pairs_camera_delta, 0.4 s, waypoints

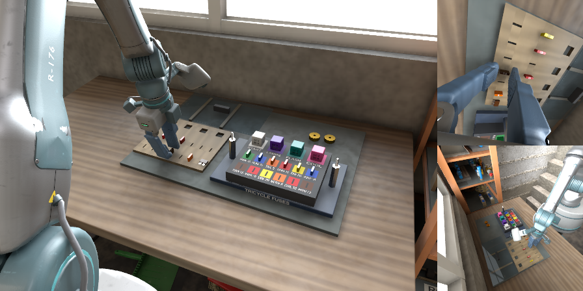R -118 -1 872, 12 68 72, 43 -69 58, 23. Base. Camera 559, -4 -80 -60

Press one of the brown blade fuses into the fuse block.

position x=+0 y=+8 z=+6 rotation rx=+0.2 ry=-0.2 rz=-0.3 | base forward=+0 left=+0 turn_left=+0.0
